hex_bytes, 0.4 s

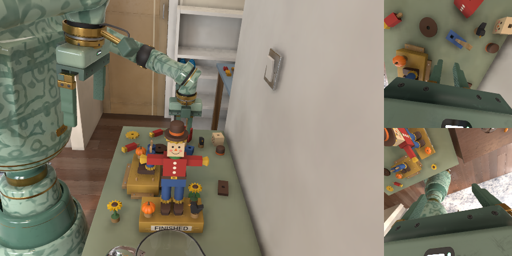R -183 241 500, -9 100 1, -12 0 -99, 110. L 11 504 902, -1 100 7, 100 0 7, 26. Base. Camera 635, 4 48 88, 100 -8 0

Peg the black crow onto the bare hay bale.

800800800800800800000A16C608D78048B47D1C2E800800800
